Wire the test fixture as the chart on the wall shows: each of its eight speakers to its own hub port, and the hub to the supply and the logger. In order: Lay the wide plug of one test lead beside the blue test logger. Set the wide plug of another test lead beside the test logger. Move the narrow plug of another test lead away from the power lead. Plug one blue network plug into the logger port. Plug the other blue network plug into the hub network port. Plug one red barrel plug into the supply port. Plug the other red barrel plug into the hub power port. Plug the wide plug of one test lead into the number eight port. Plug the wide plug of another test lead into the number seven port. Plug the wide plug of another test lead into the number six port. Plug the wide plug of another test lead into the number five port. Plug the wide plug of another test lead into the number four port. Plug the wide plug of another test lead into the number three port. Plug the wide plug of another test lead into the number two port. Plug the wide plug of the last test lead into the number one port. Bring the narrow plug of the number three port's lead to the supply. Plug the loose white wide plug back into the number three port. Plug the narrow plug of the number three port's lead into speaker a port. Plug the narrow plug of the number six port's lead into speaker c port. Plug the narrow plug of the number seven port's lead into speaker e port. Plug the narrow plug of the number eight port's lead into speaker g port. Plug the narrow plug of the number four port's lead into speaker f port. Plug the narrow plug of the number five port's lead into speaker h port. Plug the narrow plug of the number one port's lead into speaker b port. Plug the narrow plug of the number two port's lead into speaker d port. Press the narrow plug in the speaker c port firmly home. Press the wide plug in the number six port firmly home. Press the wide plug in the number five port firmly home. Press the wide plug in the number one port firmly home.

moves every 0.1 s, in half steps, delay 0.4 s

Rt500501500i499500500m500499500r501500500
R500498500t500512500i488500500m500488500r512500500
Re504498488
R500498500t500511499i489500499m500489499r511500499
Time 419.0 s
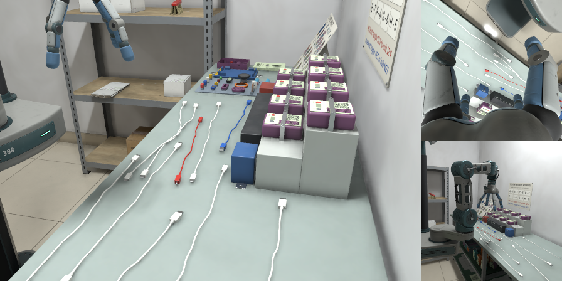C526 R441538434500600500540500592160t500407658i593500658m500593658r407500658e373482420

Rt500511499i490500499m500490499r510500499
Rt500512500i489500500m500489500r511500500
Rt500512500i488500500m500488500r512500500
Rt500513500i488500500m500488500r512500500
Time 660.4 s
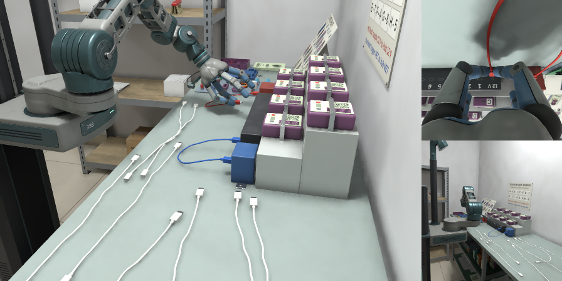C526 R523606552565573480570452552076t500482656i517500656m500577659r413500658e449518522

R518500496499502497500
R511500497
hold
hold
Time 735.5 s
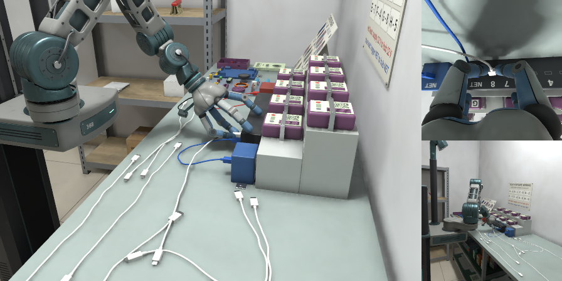C526 R519606486566572478571450550085t500479656i522500657m500583658r413500658e444500484

hold
hold
hold
R504498497
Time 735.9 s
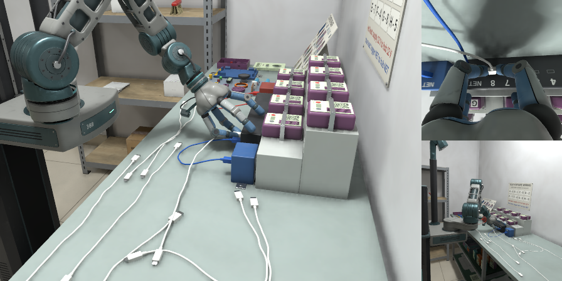C526 R521606486566572478571450550083t500481655i522500658m500583658r413500658e444501484

R503498499
R503500499
hold
R503500499
hold
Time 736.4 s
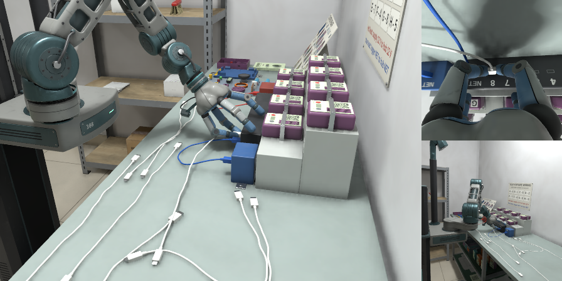C526 R521606486566572478571450550083t500481655i522500658m500583658r413500658e444500484

hold
R497500501
R490500502
R480500503
R472500506
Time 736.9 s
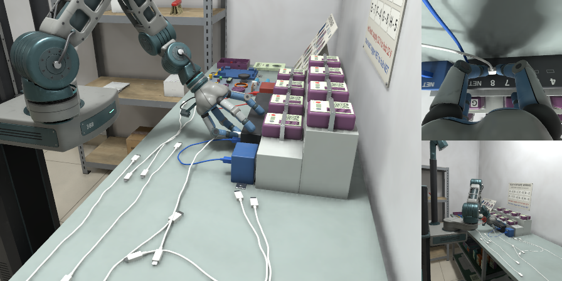C526 R521606486566572478571450550083t500481655i522500658m500583658r413500658e444501484

R470500507
R469500509e476500503
R477500506
R485498503
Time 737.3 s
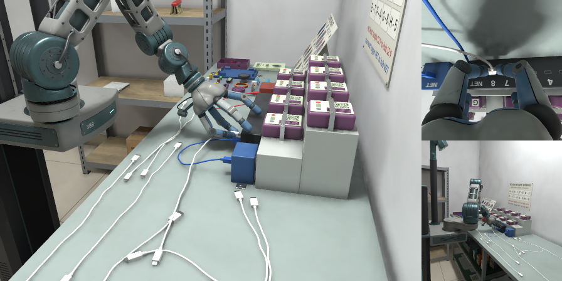C526 R517606487566572478571450550083t500481655i522500658m500583658r413500658e442500485

R494500504
R497500501
hold
R500500500
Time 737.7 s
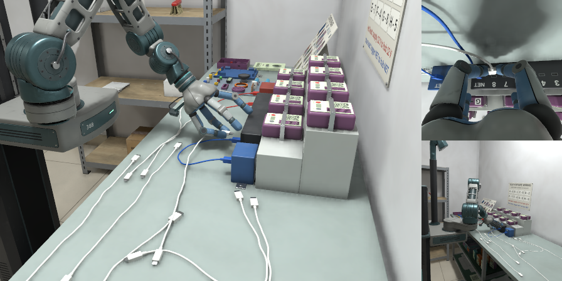C526 R512606488566572478571450550083t500481655i522500658m500583658r413500658e439500485

hold
R505500498
R511500497503498499500
R516500495505496498500
R520500492507496499500
R520500492507496499500
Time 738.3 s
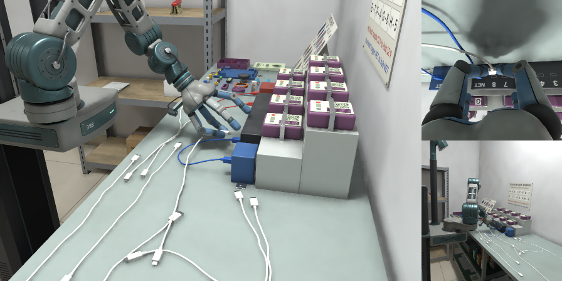C526 R511606488566572478571450550083t500481655i522500658m500583658r413500658e438500485

R517500493505498498500
R511500497
R507500499
hold
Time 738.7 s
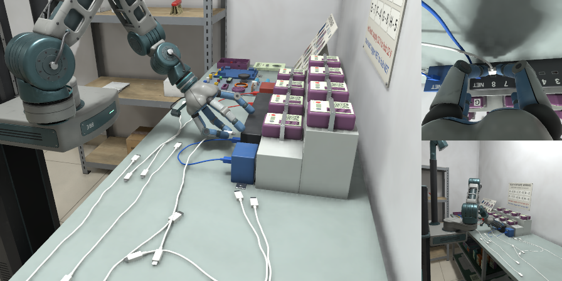C526 R515606487567572482570448549083t500481655i523500658m500583658r413500658e440499483

hold
hold
hold
R501500498
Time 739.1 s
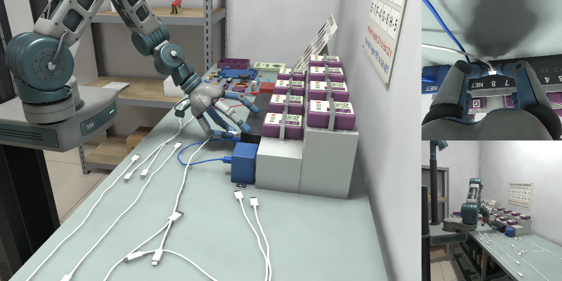C526 R517606486568572484569446549083t500481655i523500658m500583658r413500658e441499481

R504498497
R508498497
R510500498
R507500499
R505500498
hold
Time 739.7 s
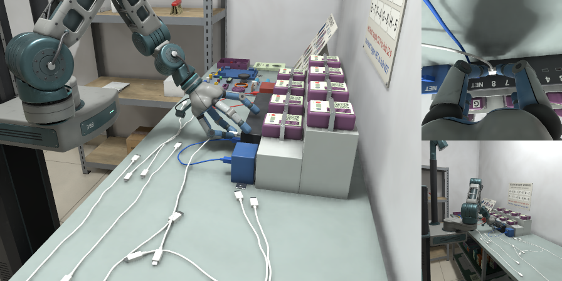C526 R518606486568572484569446549083t500481655i523500658m500583658r413500658e441499481

hold
hold
hold
R503500499505498498500
